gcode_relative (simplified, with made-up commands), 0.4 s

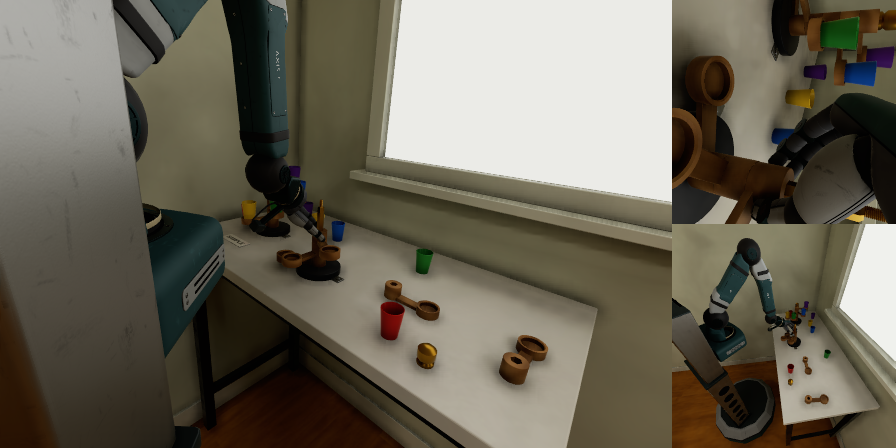R 467 -208 97, 19 -65 -74, 95 31 -3, 28, tips 15 23 124, 21 65 125, 4 66 125. Base. Camera -238 -230 367, 94 -3 -33, -1 -100 6

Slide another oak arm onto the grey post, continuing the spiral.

G91 G1 X0.7 Y-0.4 Z1.7 A0.0 B0.0 C0.0 S29.7
M100 (thumb) -2.2 -23.5 5.9
M100 (index) 0.5 15.1 4.0
M100 (middle) -0.5 8.1 2.5
